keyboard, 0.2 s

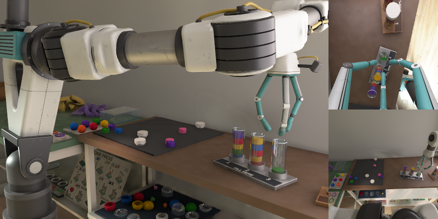R 306 244 879, 0 100 0, -92 0 -40, 41, tips 0 -26 199, 24 14 200, -23 14 199. Base. Camera 388, 0 21 98, 100 0 0

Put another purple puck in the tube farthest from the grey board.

> a27 r4 w27
